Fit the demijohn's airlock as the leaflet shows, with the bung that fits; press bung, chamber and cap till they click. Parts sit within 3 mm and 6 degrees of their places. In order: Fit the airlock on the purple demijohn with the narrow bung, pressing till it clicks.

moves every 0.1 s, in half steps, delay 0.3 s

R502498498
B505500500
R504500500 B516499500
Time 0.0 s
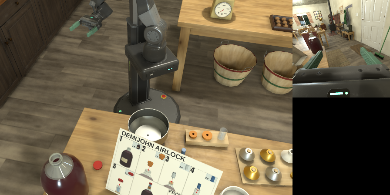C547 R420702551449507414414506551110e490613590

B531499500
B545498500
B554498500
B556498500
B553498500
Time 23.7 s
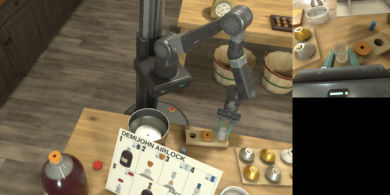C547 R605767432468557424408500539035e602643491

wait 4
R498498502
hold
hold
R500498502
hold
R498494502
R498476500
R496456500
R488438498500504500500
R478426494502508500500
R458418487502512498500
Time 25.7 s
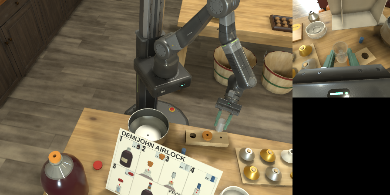C547 R595743428462559429412500547035e585627499

R409438468500512502500
R409440468500512500500
R407442468500512500500
R407444468500512500500
R407446468500512502500
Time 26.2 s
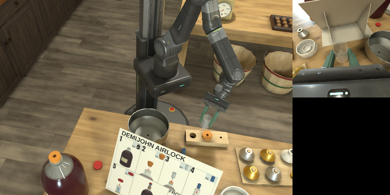C547 R571726420453559434418499557035e566617504

R405448468498510502500
R405450468498510502500
R405450466498510502500
R403454466498512502500
R401456466498512500500
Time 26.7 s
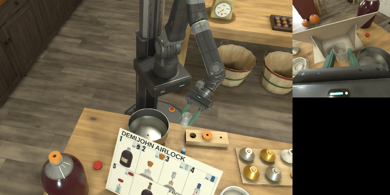C547 R546712410446559439425499566035e552613509

R401456466498510502500
R401458466500510502500
R403462466500510502500
R401464466498510502500
R401466466498508502500
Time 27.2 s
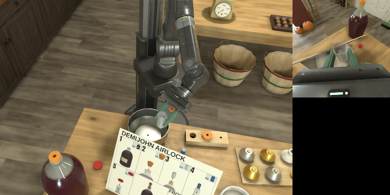C547 R520700400440558445431499573035e543612510

R399468464498508502500
R399470464498510502500
R399474464498510502500
R399476464498508502500
R399478464496508502500
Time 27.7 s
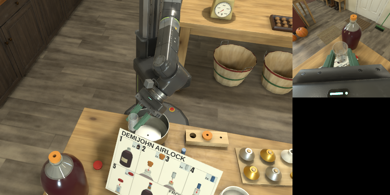C547 R493691390435557450438498579035e535614504

R399482464496508500500
R399484464498508500500
R397488464498506502500
R397492464498508502500
R397496464498508502500
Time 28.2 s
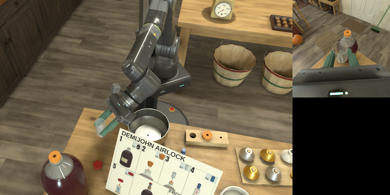C547 R468686381431556454444499583035e524620494

R401502464498508500500
R407510468498508500500
R421520472500510498500
R450528483500508498500
R476528493502504498500
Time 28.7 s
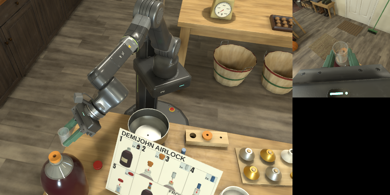C547 R437686369427556460451500587035e510631482

R492514500
R498504504500502500500
hold
hold
R502498502
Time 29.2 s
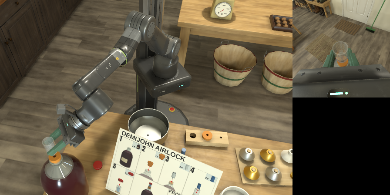C547 R427692365427557464456500590035e503641474

hold
hold
R504496504
hold
hold
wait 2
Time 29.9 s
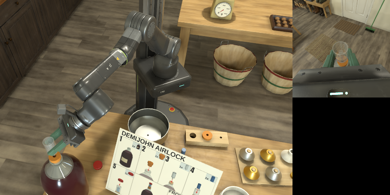C547 R428692365426557464456500590035e503641473

R500502504
R500506504
R500508504
R500508502
R500508502
R502508504
R502508504
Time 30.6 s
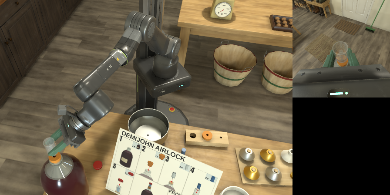C547 R428694365426557464456500590035e503641473

R502508504
R502510504500500498500
R502508504
R502510504
R502510504
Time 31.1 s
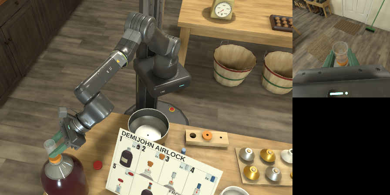C547 R428696365426557464456500590035e503642473

R502508504
R502508504
R502510502
R500510502
R500512502
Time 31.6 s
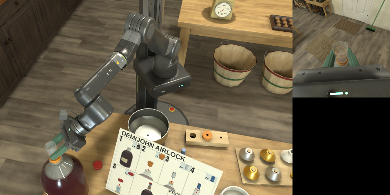C547 R428699365426557464456500590035e502642473

R500516500
R498520500
R498522500
hold
hold
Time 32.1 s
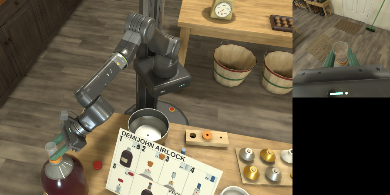C547 R428700365426557463456501590035e502643472

R500514502
R500508502
R500506502
R502502504
hold
hold
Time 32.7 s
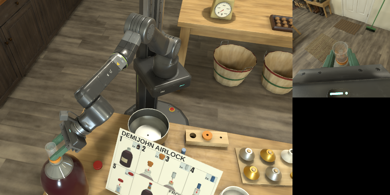C547 R428700365426557464456500590035e502643472

R502498502500500500500
hold
hold
hold
R502498502500500500525
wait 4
R500496504
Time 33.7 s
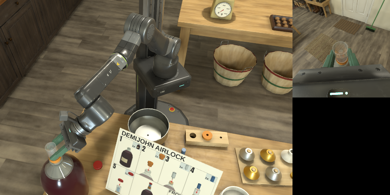C547 R428700365426557464456500590035e502643472

hold
hold
hold
R518490512500500500496
R536482521
R555472531
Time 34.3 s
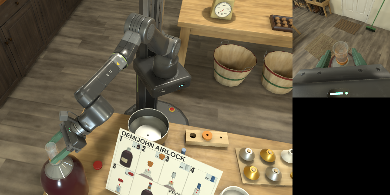C547 R428700365426557464456500590060e502642472

R565472535
R579474540500498500500
R591480546500496500500
R599486552
R601496552500498500500
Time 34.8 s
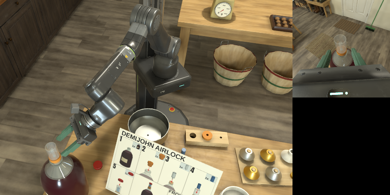C547 R438696371426557464456500590056e509634478

R601504550500496500500
R599508550
R599512550500498498500
R599518550500496498500
R599524550
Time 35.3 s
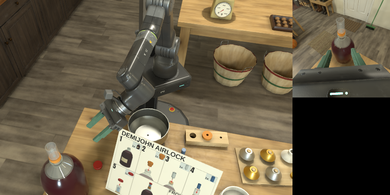C547 R464694383427556461453500588056e523622491

R599528548500496500500
R597534546502496500500
R595538544502496498500
R595544542502494498500
R593548540500494498500
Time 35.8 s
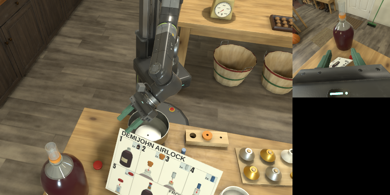C547 R490699396429556458450501586056e534615501

R591554538500496498500
R589558536502496498500
R587562532502494500500
R585566532502494500500
R583570530502494498500
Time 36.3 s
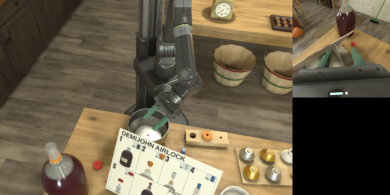C547 R515712407432557455446501584056e543615502

R581572528502494498500
R579572524500494500500
R577576524500494500500
R575578524502494500500
R572578522502494500500
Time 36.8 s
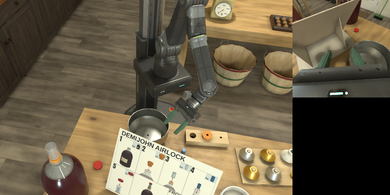C547 R538730415434558452441500581056e555619494

R566576519500492500500
R556572515498492500500
R540558509498492500500
R524542503
R508522502500496498500
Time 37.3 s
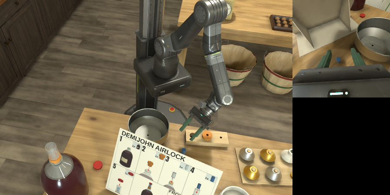C547 R558751420437558449437499577056e572631483

hold
R498500502500500500500
hold
hold
hold
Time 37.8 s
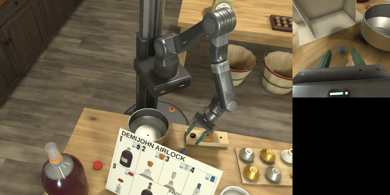C547 R564761421439558445433500574056e579638479

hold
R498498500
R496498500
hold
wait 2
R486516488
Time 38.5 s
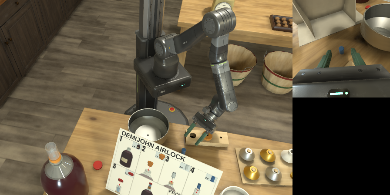C547 R564761421439558446433500575056e579638478

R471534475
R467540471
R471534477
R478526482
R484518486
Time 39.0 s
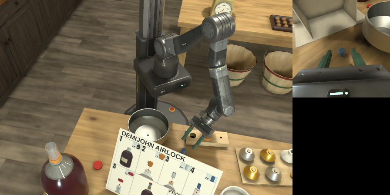C547 R560765417439558446433500575056e578641475

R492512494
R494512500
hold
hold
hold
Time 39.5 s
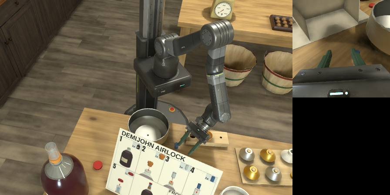C547 R556769414438557446433499575055e577646469

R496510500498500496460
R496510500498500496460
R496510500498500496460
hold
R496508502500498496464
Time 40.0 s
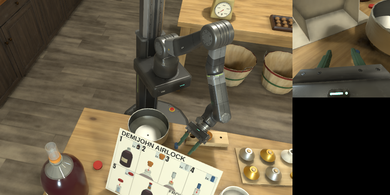C547 R556769414438556446434499575055e577646469

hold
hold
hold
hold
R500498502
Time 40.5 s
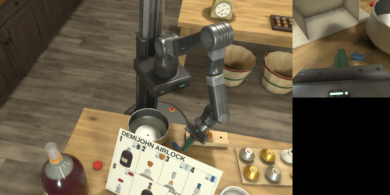C547 R555771414439557445433500574000e577647468

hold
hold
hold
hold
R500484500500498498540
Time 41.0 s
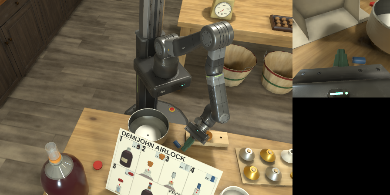C547 R555771414439557445433500574000e577646468

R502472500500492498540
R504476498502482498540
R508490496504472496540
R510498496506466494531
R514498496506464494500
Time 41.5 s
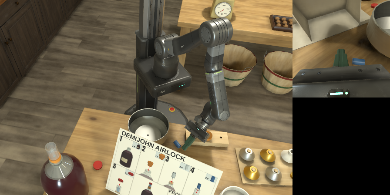C547 R556767413442558443430501571000e576644470

R516498496506462494500
R518498496506462494500
R518498498508464494500
R520498498508464496500
R520498498508464496500
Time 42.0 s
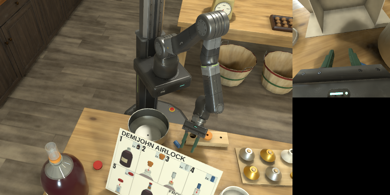C547 R559767412466564431411501545041e572638474

R520500498510466494500
R518498500512466494500
R518498500512466496500
R516498500514466496500
R514498502516466496500
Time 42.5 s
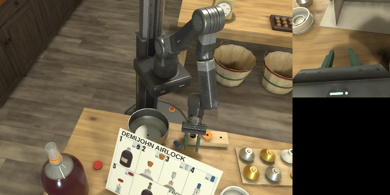C547 R565767411492571430401503514041e568634476

R508498504516470498500
R506498506516474500500
R504498506518476502500
R498498506522476506500
R492500510526478507500
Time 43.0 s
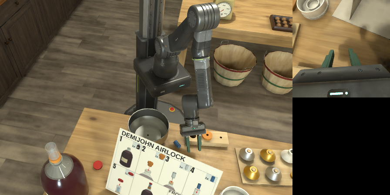C547 R568767411514580442401506485041e563632478

R488502514528478509500
R482500514528480513500
R478500514528482515500
R478500516528484515500
R476500517530486517500
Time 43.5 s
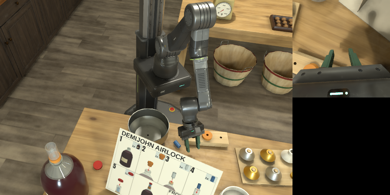C547 R567767413519592465406506466041e559631478

R474500517530486519500
R474498517528488519500
R476498517528488519500
R478498516526490519500
R480498514522492516500
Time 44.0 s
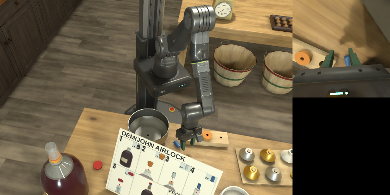C547 R560767417506600494411502454041e559633475

R484498512516494512500
R490498508510496508500
hold
hold
hold
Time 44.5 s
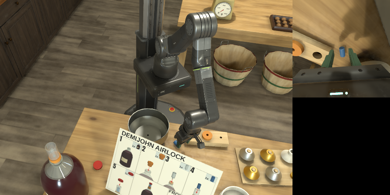C547 R555767420492599514415500447041e560637471

hold
hold
R502500502
hold
R502500502
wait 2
R496520506500498500500
R492542510
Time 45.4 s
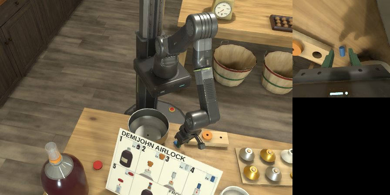C547 R555767420491599515415500447041e561638470

R492548510502498500500
R494538508
R496530506
R496522506
R498512504
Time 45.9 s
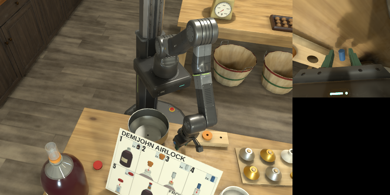C547 R554775422490598515416500446041e561641467

hold
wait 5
R498498502
hold
R500498502
hold
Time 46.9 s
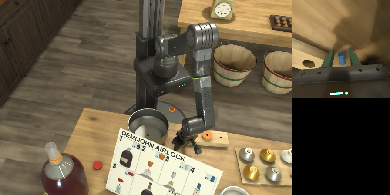C547 R553779422490598515416500446041e562644464

R500498502500500500460
hold
hold
hold
hold
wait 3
